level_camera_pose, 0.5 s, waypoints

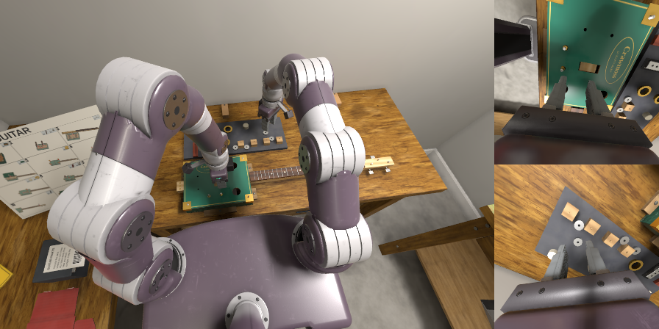R 89 703 568, 1 100 -1, -63 0 -78, 36. L -88 679 309, 0 100 -1, -14 1 99, 38. Base. Camera 788, 0 88 48, 100 0 0
R522676392501600499437500422036 L478670327500600499486501599038 B500500500

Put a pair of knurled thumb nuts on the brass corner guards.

R520689393501600500439500421036 L478670328499600499486501599038
